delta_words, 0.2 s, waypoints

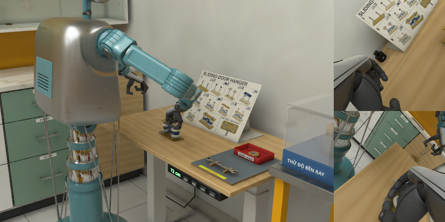R 32 658 1779, 1 100 0, -62 0 78, 2, tips 18 34 106, 18 58 108, 6 44 63. L -161 607 2174, 0 100 0, -96 0 -29, 27, tips 16 -18 106, 17 -76 107, 6 -44 74. Base. Camera 749, 0 31 95, 100 0 0

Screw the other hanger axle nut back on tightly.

R right 3 up 3 away 43 ccw 38 close 2t501506497i501494497m500500500 L down 1 tipaway 0 open 1t499500501i500499500m500500500 B500499500
